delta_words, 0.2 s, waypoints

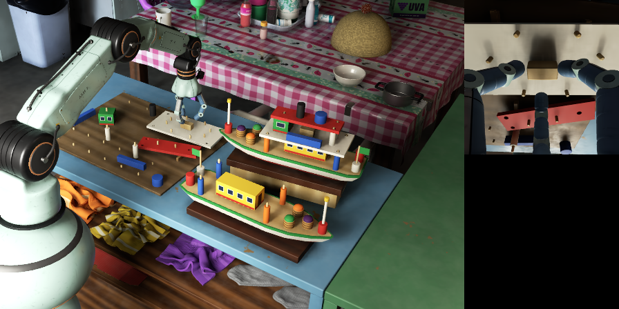R -122 1051 1718, 0 100 -1, 53 0 -85, 44, tips 0 -30 146, 26 15 146, -26 15 146. Base. Camera 1124, 1 57 82, 100 -3 0

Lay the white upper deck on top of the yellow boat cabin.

R down 4 tipaway 0t500500500i500500500m500500500 B500500500
